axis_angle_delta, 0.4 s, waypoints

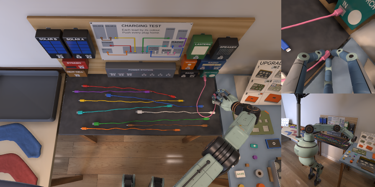R 614 -382 783, 62 37 -69, 49 -87 -3, 19, tips 0 -18 147, 15 9 146, -14 10 146. Base. Camera 172 38 1877, 35 3 -94, 10 -100 1

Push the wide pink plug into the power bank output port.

position: 0.0 0.1 -0.2; rotation: 0.15 -0.98 0.12 0.2; gripper: 1.8; thumb: 0.0 0.1 0.0; index: -0.1 0.0 0.0; middle: -0.1 -0.1 0.0
base: 0.0 0.0 0.0
